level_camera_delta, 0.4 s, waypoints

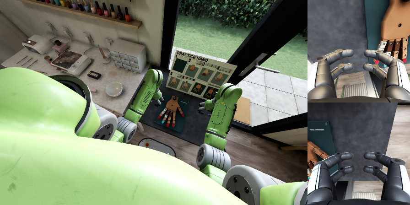R 353 665 253, -1 100 0, 93 1 -36, 22, tips 19 -19 131, 18 19 130, -18 18 130, -18 -18 131. L 6 683 338, 2 99 -11, 84 -8 -54, 21, tips 19 18 130, 18 -19 131, -18 -18 131, -18 18 130. Base. Camera 763, 0 90 44, 100 0 0

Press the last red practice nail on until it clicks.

R531495490500508499500t500500500i500500500m500500500r500500500 L450482571510486503499t500500500i500500500m500500500r500500500 B500500500
